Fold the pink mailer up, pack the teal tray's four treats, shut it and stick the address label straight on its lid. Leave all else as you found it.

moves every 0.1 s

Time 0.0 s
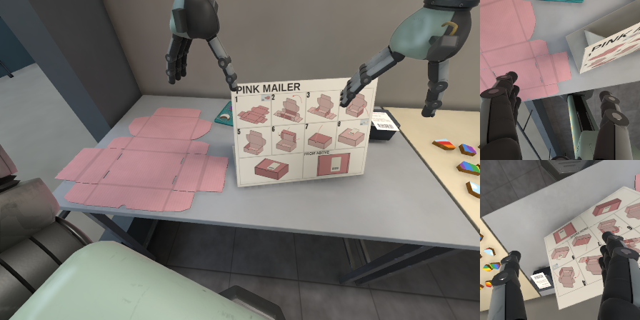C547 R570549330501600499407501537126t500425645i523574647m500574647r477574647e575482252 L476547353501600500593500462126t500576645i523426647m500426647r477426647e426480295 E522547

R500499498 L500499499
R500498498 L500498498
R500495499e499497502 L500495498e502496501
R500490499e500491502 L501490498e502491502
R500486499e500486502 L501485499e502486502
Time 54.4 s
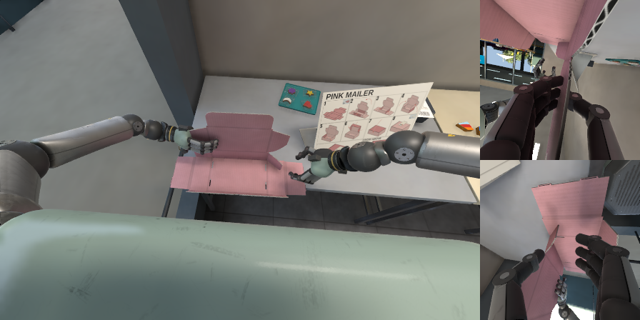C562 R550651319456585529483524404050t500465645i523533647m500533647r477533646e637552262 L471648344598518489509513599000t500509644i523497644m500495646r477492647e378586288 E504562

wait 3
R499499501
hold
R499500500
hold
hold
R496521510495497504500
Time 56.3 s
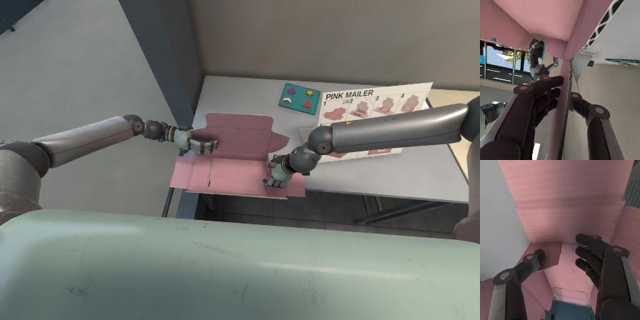C562 R528670320477595522490521403049t500466645i523533647m500533647r477533646e605561301 L471648344598518489509513599000t500509644i523497644m500495646r477492647e378586288 E504562

R472502508508501486500
R477502513509502491500
R481502517509501496500
R487502518508501499500e480503507 L498516496
R492501516506501500500t500499500
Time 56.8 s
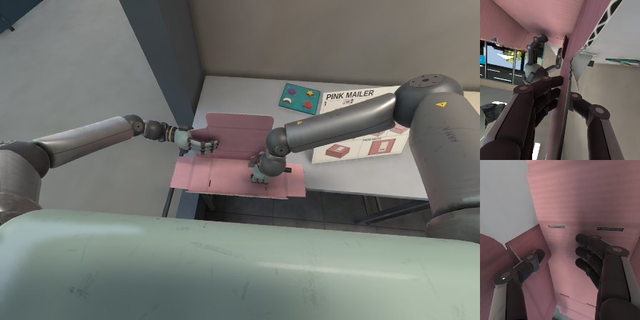C562 R515672327494592539492538408050t500466645i523533647m500533647r477533646e583564311 L471648344598518489509513599000t500509644i523497644m500495646r477492647e379586288 E504562

R496501510
R500500502500499500500
R511498484494499500500t500497500 L498516495
R521496471489499501500
R526496475490499507500
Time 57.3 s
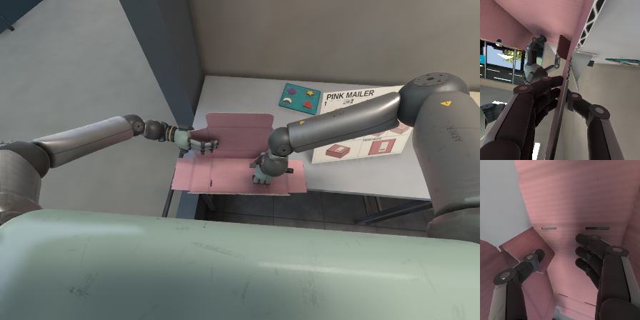C562 R519671323493594533493533406050t500465645i523533647m500533647r477533646e587563310 L472648344598518489509513599000t500509644i523497644m500495646r477492647e379586288 E504562

R528498486493499514500t500499500
R532497493495499517500t500501500
R537495495497498517500t500501500
R544492496498498513500e562496440
R549489496498499509500
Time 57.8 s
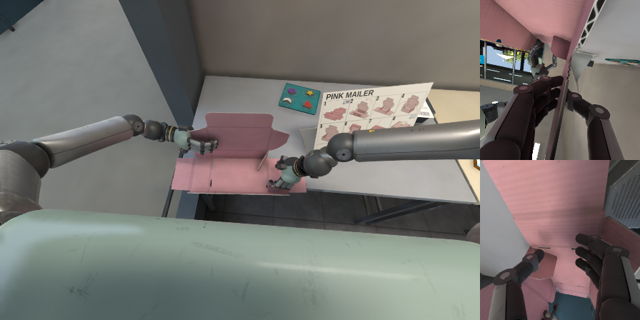C562 R536669319468592525488522403050t500465645i523533647m500533647r477533646e622561286 L471648344598518489509513599000t500509644i523497644m500495646r477492647e378586288 E504562

R551488496498499508500
R546490496499499507500
R529494497499500504500
R510498499
R500500501500500500500
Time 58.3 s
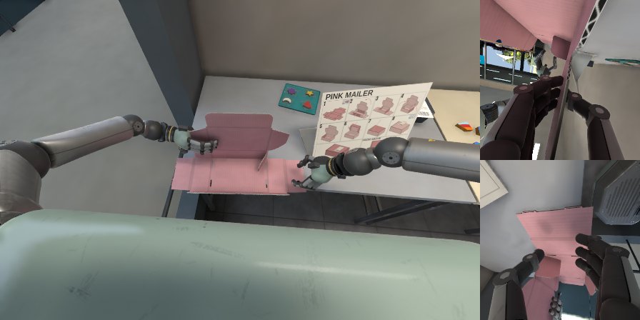C562 R555664317459589522487519403050t500465645i523533647m500533647r477533646e635557266 L471648344598518489508513599000t500509644i523497644m500495646r477492647e378586289 E504562

hold
hold
R500500500
hold
hold
R500502511495498495500
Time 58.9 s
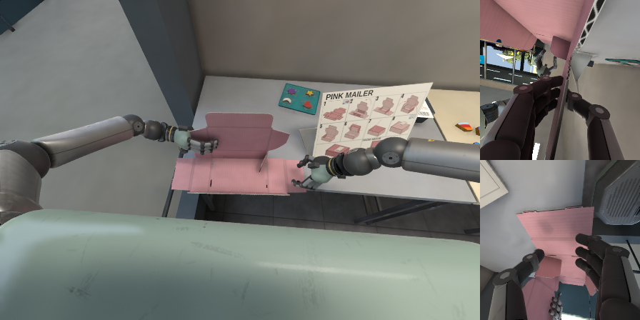C562 R555664317459589523487519403050t500465645i523533647m500533647r477533646e635557266 L471648344598518489509513599000t500509644i523497644m500495646r477492647e378586288 E504562

R501503522490496491500
R500503528488496489500
R501504526488496488500 L497516497
R501503525488496488500e462492548
R501504524489496488500e458494546
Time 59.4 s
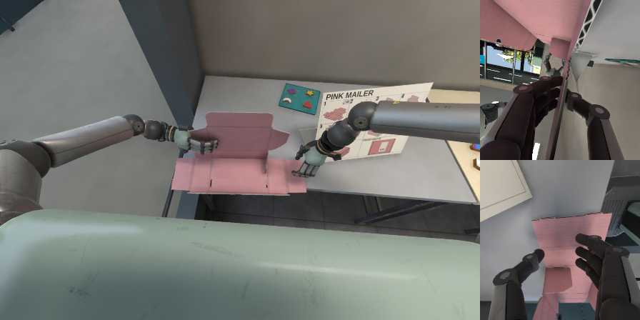C562 R556667329476597501496500400050t500465645i523533647m500533647r477533646e620553289 L471648344598518489509513599000t500509644i523497644m500495646r477492647e378586288 E504562

R501510523490496489500e456498541
R500516520491497491500e459507532 L497516496
R500519512494498495500e471511520
R500519504
R501515499 L497516496
